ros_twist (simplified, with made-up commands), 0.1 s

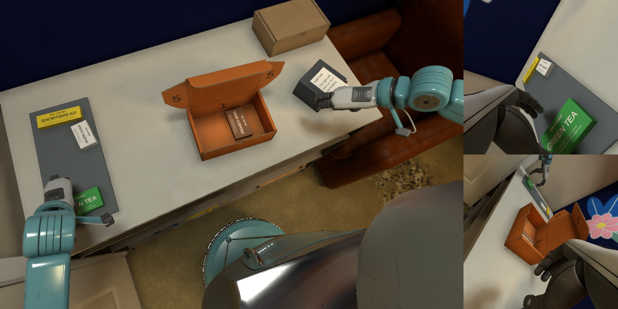R 432 -248 892, 35 -4 -94, 35 93 9, 35, tips 15 22 124, 21 72 126, 4 72 125. L 387 459 810, -4 29 -96, -99 -15 0, 74, tips 15 -2 124, 21 -91 125, 4 -92 125. Base. Camera 207 145 1454, 28 -17 -95, -30 -95 8

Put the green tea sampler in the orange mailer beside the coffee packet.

right_twist: {linear: {x: 0.000, y: 0.000, z: 0.000}, angular: {x: 0.00, y: 0.00, z: 0.00}}
right_gripper: {position: 0.035}
right_thumb: {thumb_x: 0.000, thumb_y: 0.000, thumb_z: 0.000}
right_index: {index_x: 0.000, index_y: 0.000, index_z: 0.000}
right_middle: {middle_x: 0.000, middle_y: 0.000, middle_z: 0.000}
left_twist: {linear: {x: -0.001, y: -0.004, z: -0.091}, angular: {x: 0.00, y: 0.00, z: 0.00}}
left_gripper: {position: 0.074}
left_thumb: {thumb_x: 0.000, thumb_y: 0.000, thumb_z: 0.000}
left_index: {index_x: 0.000, index_y: 0.000, index_z: 0.000}
left_middle: {middle_x: 0.000, middle_y: 0.000, middle_z: 0.000}
cmd_vel: {linear: {x: 0.000, y: 0.000}, angular: {z: 0.00}}
